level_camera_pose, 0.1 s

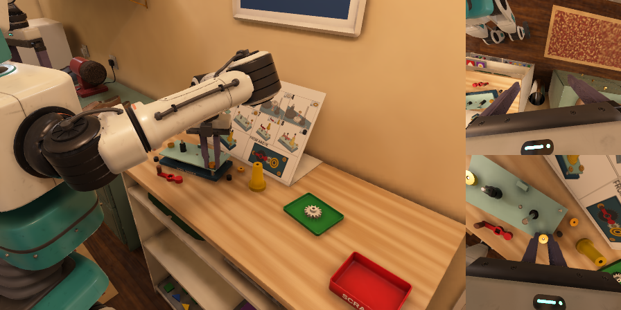R -84 554 807, 0 100 0, 99 0 -12, 23. L -630 321 949, 0 100 0, -89 0 46, 128. Base. Camera 1454, -2 54 84, 100 3 0
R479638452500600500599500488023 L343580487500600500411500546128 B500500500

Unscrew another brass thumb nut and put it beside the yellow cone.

R479638452500600500593500537000
